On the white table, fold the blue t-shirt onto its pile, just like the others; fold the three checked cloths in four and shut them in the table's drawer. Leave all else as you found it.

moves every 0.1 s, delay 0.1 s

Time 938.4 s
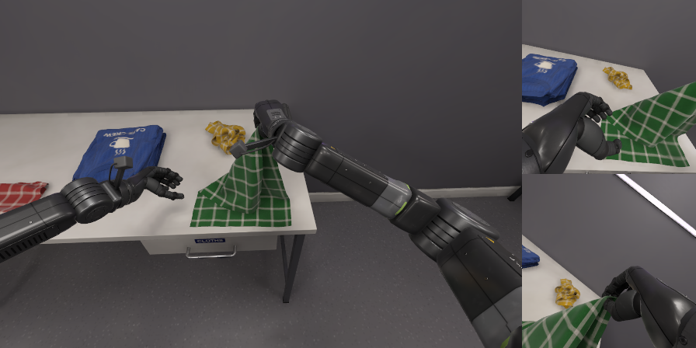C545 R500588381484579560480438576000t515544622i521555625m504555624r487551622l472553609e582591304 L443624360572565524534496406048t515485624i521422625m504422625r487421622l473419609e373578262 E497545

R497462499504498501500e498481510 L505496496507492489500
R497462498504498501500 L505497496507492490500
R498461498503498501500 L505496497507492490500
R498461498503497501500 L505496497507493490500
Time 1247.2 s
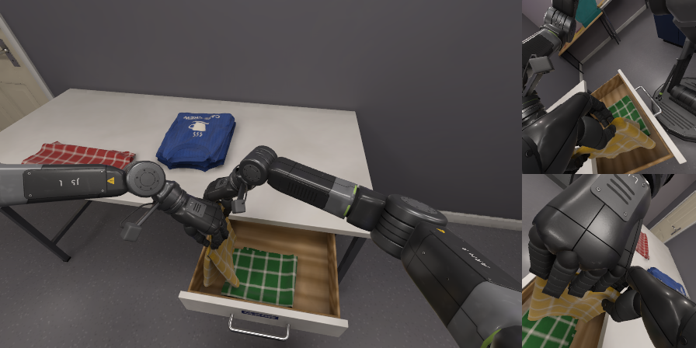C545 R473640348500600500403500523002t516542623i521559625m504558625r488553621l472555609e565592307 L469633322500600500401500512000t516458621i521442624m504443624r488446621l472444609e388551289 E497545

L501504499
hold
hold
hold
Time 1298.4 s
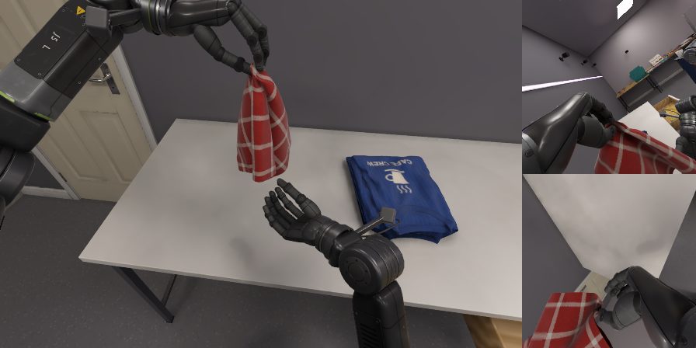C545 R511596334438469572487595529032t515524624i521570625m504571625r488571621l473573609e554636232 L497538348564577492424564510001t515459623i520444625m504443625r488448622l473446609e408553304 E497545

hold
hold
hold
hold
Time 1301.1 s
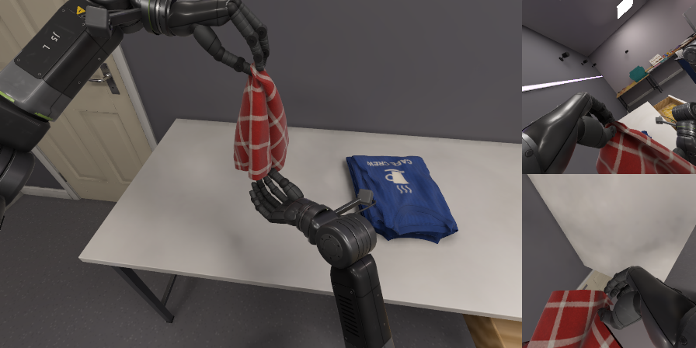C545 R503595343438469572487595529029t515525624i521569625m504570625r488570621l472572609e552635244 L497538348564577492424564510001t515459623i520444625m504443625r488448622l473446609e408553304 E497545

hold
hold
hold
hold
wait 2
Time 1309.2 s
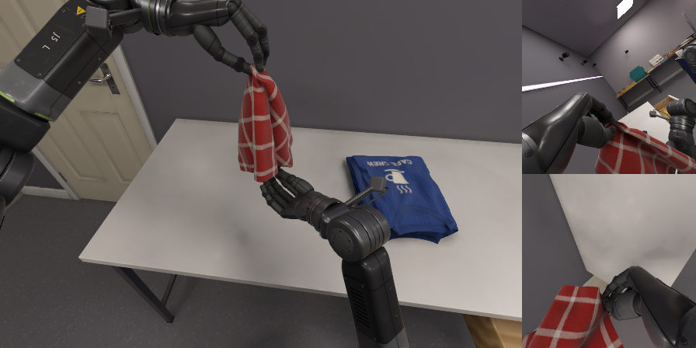C545 R509592344432476569504593536000t516547621i521558625m504556624r488553622l472555609e558635249 L497538348564577492424564510001t515459623i520444625m504443625r488448622l473446609e408553304 E497545

R519487502508499482500e527493520
R517488502509498483500e529493517
R515488503510497484500e528492514
R513488503512496485500e527492510
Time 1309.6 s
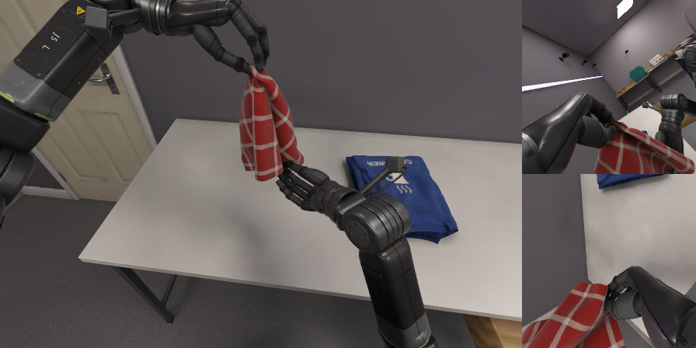C545 R516588345426486566525585547000t515547621i521558625m504556624r488553622l472555609e568632256 L497538348564577492424564510001t515459623i520444625m504443625r488448622l473446609e408553304 E497545

R512487503512496486500e527491508
R511488503512495486500
R511487503512495486500
R512488503513495486500
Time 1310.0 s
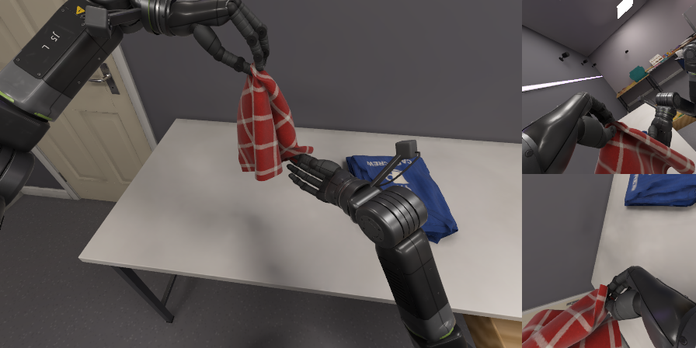C545 R520583347419491559538569562000t515547621i521558625m504556624r488553622l472555609e579629260 L497538348564577492424564510001t515459623i520444625m504443625r488448622l473446609e408553304 E497545

R511487503513495486500
R511488503513495486500
R511487503512495486500
R511487503512495486500
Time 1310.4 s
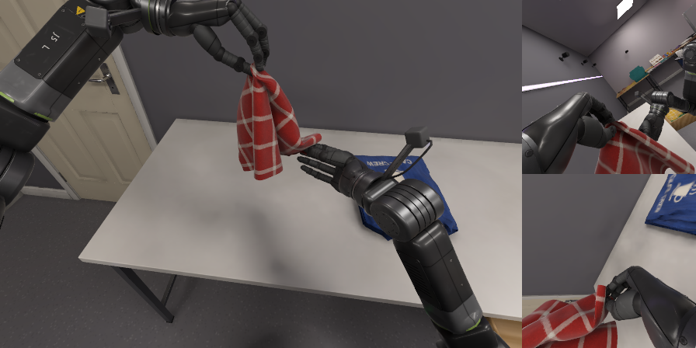C545 R524579348414498552545548575000t515547621i521558625m504556624r488553622l472555609e590624262 L497538348564577492424564510001t515459623i520444625m504443625r488448622l473446609e408553304 E497545

R511487504513495486500
R511488504513495486500
R510487503512495486500
R509486502512495486500e527477503
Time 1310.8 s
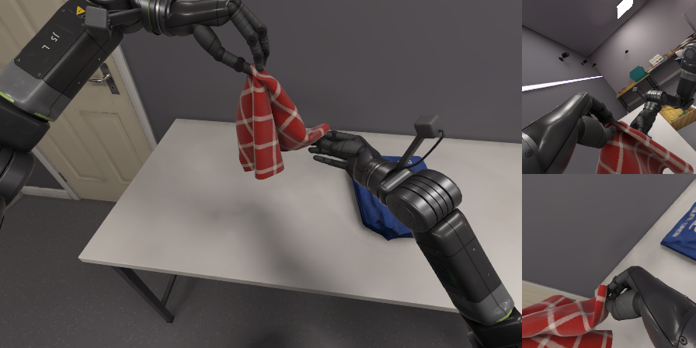C545 R529575350412507546546525585000t516547621i521558625m504556624r488553622l472555609e600617263 L497538348564577492424564510001t515459623i520444625m504443625r488448622l473446609e408553304 E497545

R508485502511495486500e525476505
R507483503509497484500e521475511
R505481503507499483500
R504480502506500481500
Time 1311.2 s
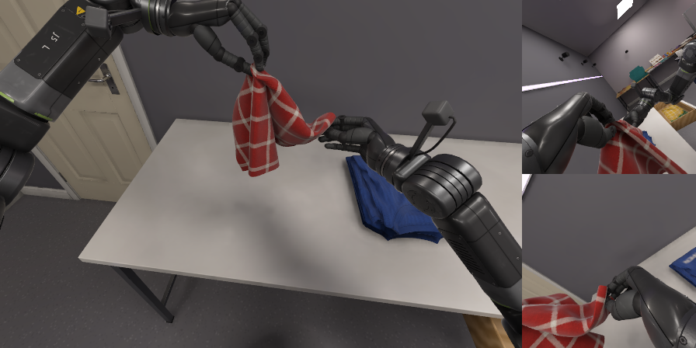C545 R532569351412520543545503589000t516547621i521558625m504556624r488553622l472555609e610608266 L497538348564577492424564510001t515459623i520444625m504443625r488448622l473446609e408553304 E497545

R503479502505501481500
R504479502505501481500
R503479502505501481500
R503479502505500481500
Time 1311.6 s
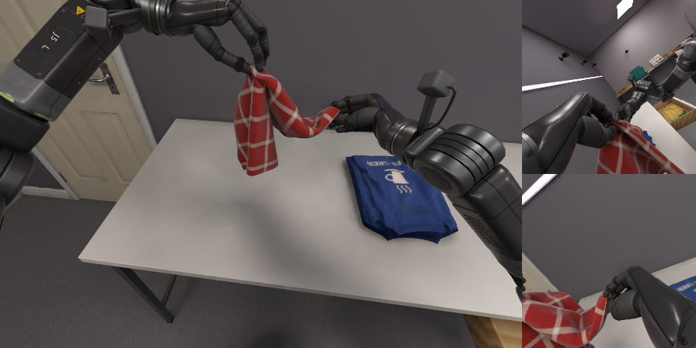C545 R534562353420539546544485589000t516547621i521558625m504556624r488553622l472555609e614597274 L497538348564577492424564510001t515459623i520444625m504443625r488448622l473446609e408553304 E497545

R502479502505500481500
R503479502505501481500
R502480502505501482500
R500480501505500482500
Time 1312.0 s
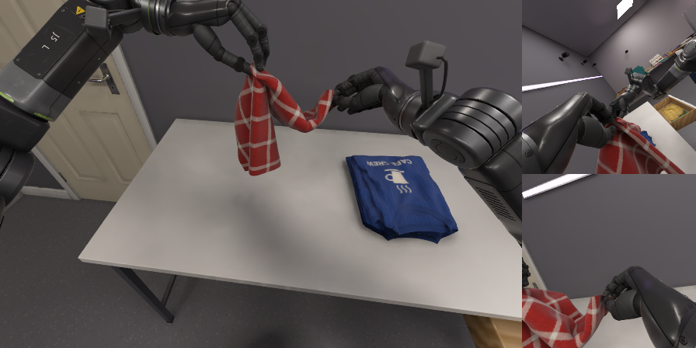C545 R536555354434556550538468587000t516547621i521558625m504556624r488553622l472555609e615587282 L497538348564577492424564510001t515459623i520444625m504443625r488448622l473446609e408553304 E497545

R499480501505500481500
R497480501505500481500
R496481501506501481500
R495481500506501481500
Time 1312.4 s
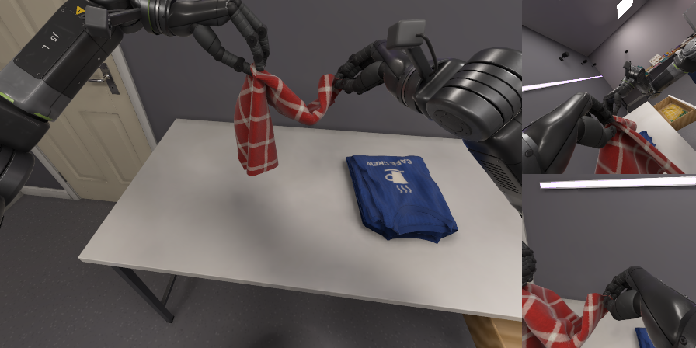C545 R536548355450567554528453584000t516548621i521558625m504556624r488553622l472555609e613578289 L497538348564577492424564510001t515459623i520444625m504443625r488448622l473446609e408553304 E497545

R495481500505501481500
R495481500505500482500
R495481500505500482500e492476513
R495482500505500481500
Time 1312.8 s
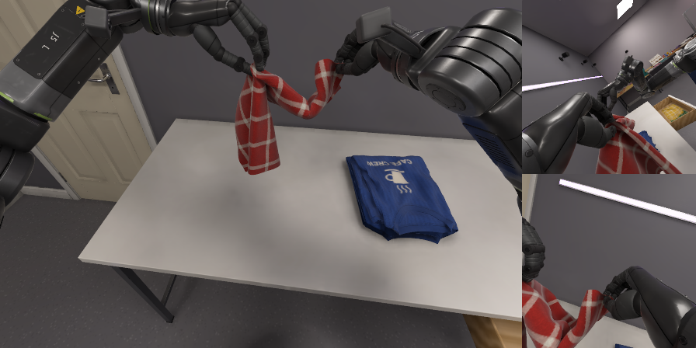C545 R536541356469574560514442580000t516548621i521558625m504556624r488553622l472555609e609569296 L497538348564577492424564510001t515459623i520444625m504443625r488448622l473446609e408553304 E497545

R495482500505501481500
R495483501506501481500
R496483501505500483500
R497488500503500489500
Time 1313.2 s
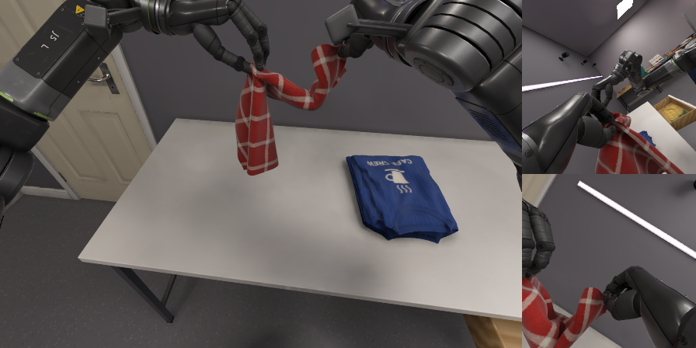C545 R535534357490575566498434575000t516548621i521558625m504556624r488553622l472555609e605560301 L497537348564577492424564510001t515459623i520444625m504443625r488448622l473446609e408553304 E497545

hold
R499499498501500499500
hold
hold
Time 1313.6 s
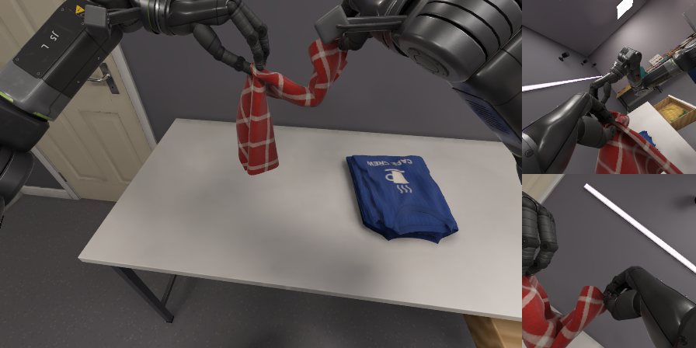C545 R534532357495574567494433574000t516548621i521558625m504556624r488553622l472555609e604557302 L497537348564577492424564510001t515459623i520444625m504443625r488448622l473446609e408553303 E497545

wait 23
L500501499
R500498499 L501512502500501500500
R500497499 L502525504500502500500
R500496499 L503533506500502500500
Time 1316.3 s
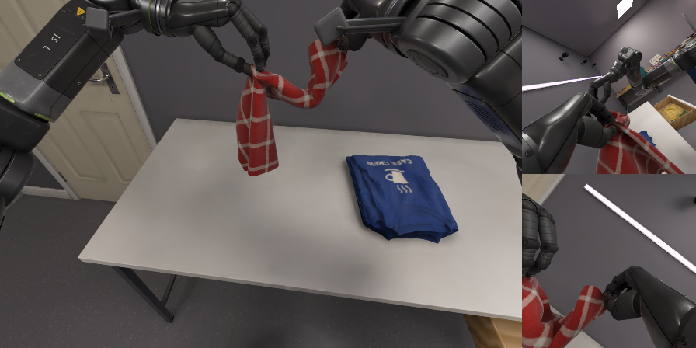C545 R534532358495574567494433574000t516548621i521558625m504556624r488553622l472555609e604557302 L498539348564577492424564510001t515459623i520444625m504443625r488448622l473446609e408554304 E497545

R499496499 L503531506500502500500
R499496498 L503526505500502500500t501491497i500506498m500504499r500499500l500499500
L502519502t500501500i501500500m500500499r499494500l499494500
L501513500t500507501i501496500m500497500r500492500l499492500
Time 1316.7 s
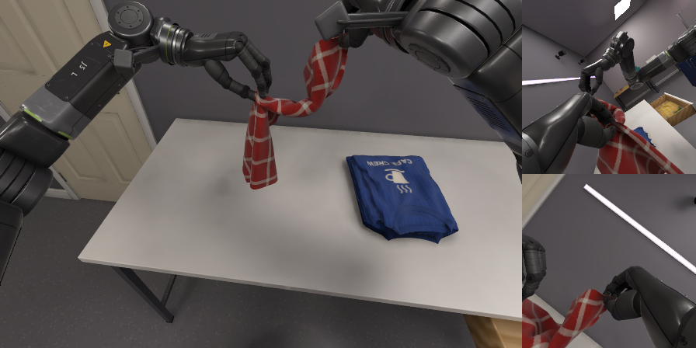C545 R534531358495574567494433574000t516548621i521558625m504556624r488553622l472555609e604556302 L499552351563577490424564512001t515459623i520444625m504443625r488448622l473446609e410560304 E497545

R500498498 L501510500t500507501l500494500
L501508500t500511501i500492500m500493500r500492500l500492500
R499497499 L501508500t500505501i500496501m500497500r500496500l500497500
L500507500t500507500i500493500m500493500r500493500l500493500
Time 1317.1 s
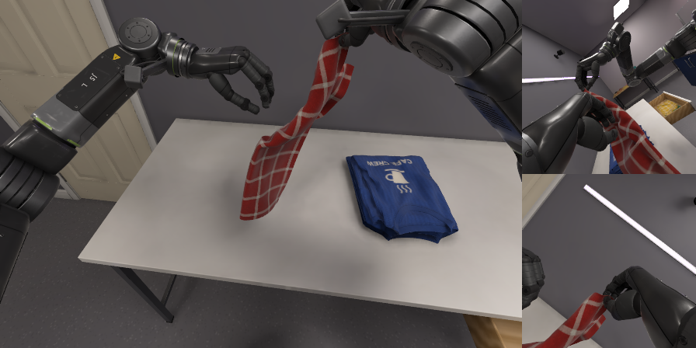C545 R535531357495574567494433574000t516548621i521558625m504556624r488553622l472555609e604556302 L500557351563577490424564513013t515467624i521439625m504439625r488439622l472437609e410563304 E497545

L500507500t500502500i500498500m500497500r500497500l500497500
R500498498 L501507499t500507500i500493500m500493500r500493500l500492500
R500497498 L501507499t500502500i500498500m500498500r500498500l500498500
L499506499t500507500i500493500m500494500r500493500l500493500
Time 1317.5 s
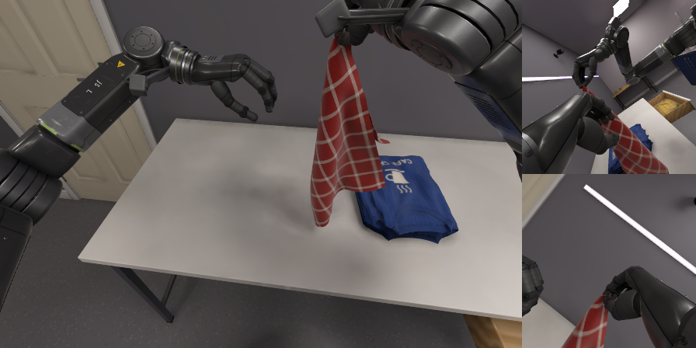C545 R534530357495574567494433574000t516548621i521558625m504556624r488553622l472555609e603556302 L500560352563577490424564513026t515474624i521433625m504433625r488432622l472430609e410565304 E497545

R499497499 L496505500t500502500i500498500m500498500r500498500l500498500
R497497499 L489504499500500498500t500507500i500493500m500493500r500493500l500493500
R496497499 L482501499499500495500
R495497499 L473498499499500493500
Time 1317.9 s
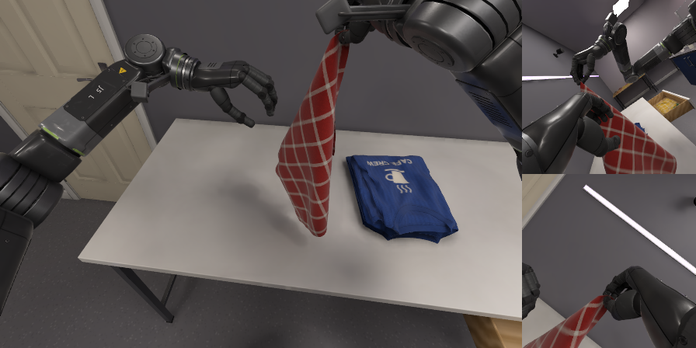C545 R534530358495574567494433574000t516548621i521558625m504556624r488553622l472555609e603555303 L498563352564576490425565513037t515479624i521427625m504427625r488427622l472424609e409566303 E497545

R495496499 L468496499499500493500
R495496499 L468497498498500493500
R495497499 L472499498495499493500
R495498499 L480503498490496495500
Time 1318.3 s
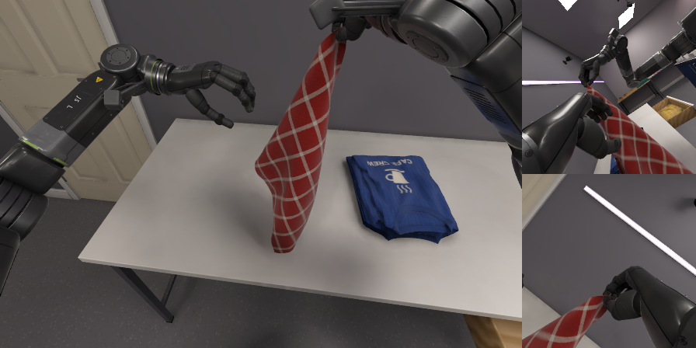C545 R533529358495574567494433574000t516548621i521558625m504556624r488553622l472555609e601555304 L488562352571569488431572511045t515483624i521423625m504423625r488423622l472421609e404570299 E497545

R496499500 L487506498485494497500
R496499500 L492508498483494498500
R496498500 L494509499482494498500
R496498499 L494508499482493499500
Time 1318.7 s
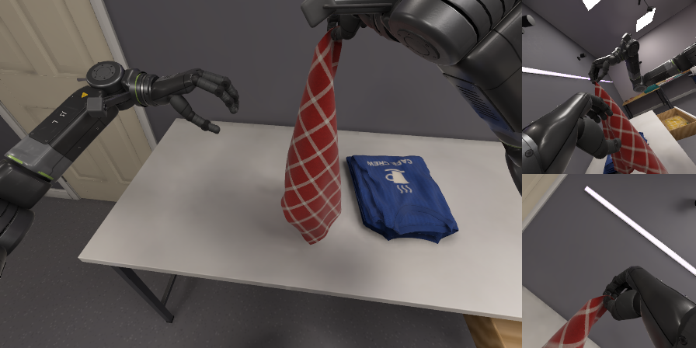C545 R531529358495574567494433574000t516547621i521558625m504556624r488553622l472555609e600554305 L481564352576563482435576493045t515483624i521423625m504423625r488423622l472421609e399574295 E497545

R497498499 L495508498483493499500
R498499499 L496505498490496499500
hold
hold
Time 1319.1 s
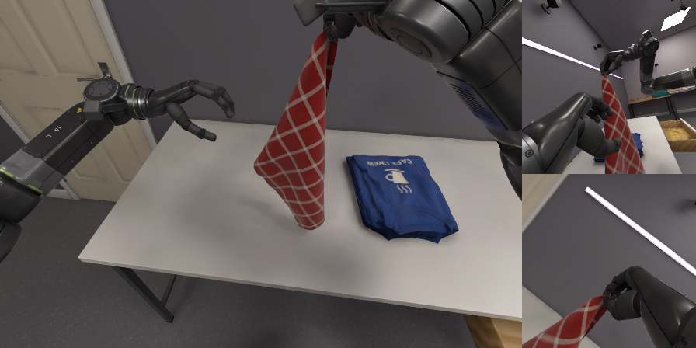C545 R529528358495574567494433574000t516548621i521558625m504556624r488553622l472555609e599554306 L479567351579556475438573471045t515483624i521423625m504423625r488423622l472421609e395577291 E497545

L501498499500500500500
hold
hold
R499498499 L498503498493497500500
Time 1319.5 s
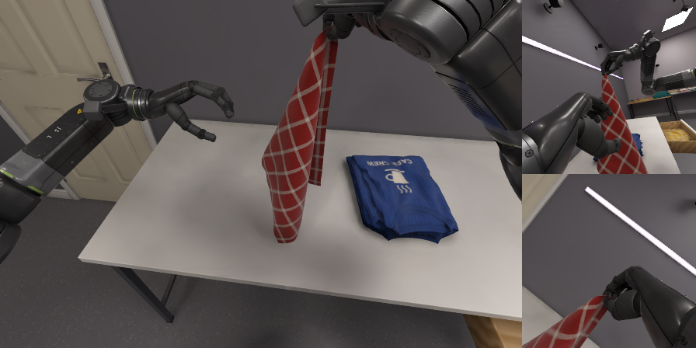C545 R529528359495574567494433574000t516547621i521558625m504556624r488553622l472555609e598554306 L479567351579556475438573471045t515483624i521423625m504423625r488423622l472421609e395577291 E497545

R497498499 L496507498486494499500i500501500m500501500r500501500l500501500
R496498499 L494510498482493498500
R495499499 L494510498483493498500
R495499500 L494510498482493498500t500499500
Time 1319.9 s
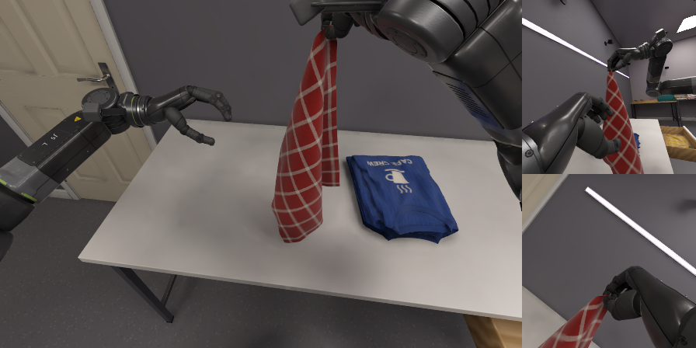C545 R528528359495574567494433574000t516547621i521558625m504556624r488553622l472555609e598554306 L478570351581551471442568456044t515483624i521424625m504424625r488423622l472421609e392578288 E497545

R496499500 L494509498482493498500t500498500
R497498500 L495509498483493498500t500499500
R497498499 L495509497483493499500
R497499499 L495510497482493499500
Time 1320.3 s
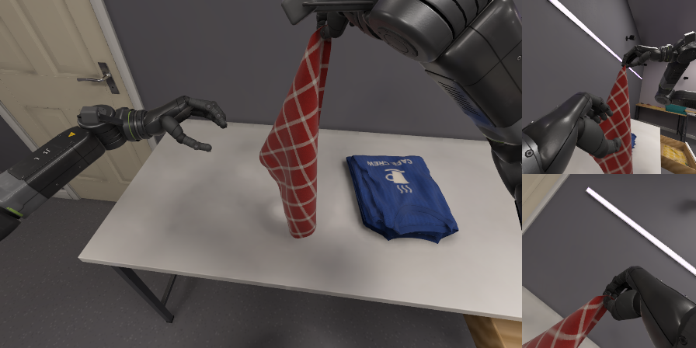C545 R527528359495574567494433574000t516547621i521558625m504556624r488553622l472555609e596553307 L476573351585541468449556435043t515482624i521424625m504424625r488424622l472422609e388579284 E497545

R496499499 L494509497482493498500
R496499500 L495509497483493498500
R496498500 L495509498483493498500
R497499500 L495509498482493498500
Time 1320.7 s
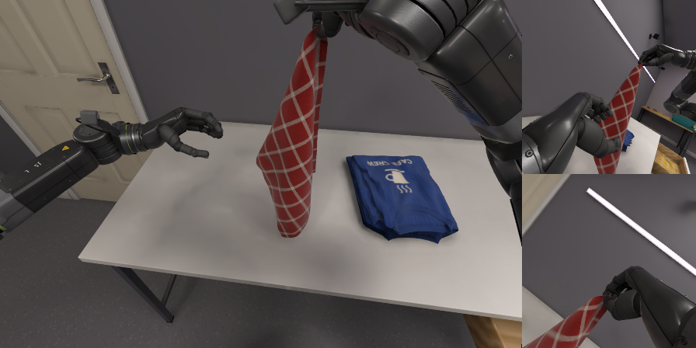C545 R525528360495574567494433574000t516547621i521558625m504556624r488553622l472555609e595553308 L474577350589531468457539418043t515482624i521424625m504424625r488424622l472422609e383579279 E497545

R497499499 L495509497482493499500e490490491
R497499499 L495510497483493499500e489484492
R497498500 L495510497483493498500t500499500e490484493
R497499500 L497514497484492498500m500501500e491488492
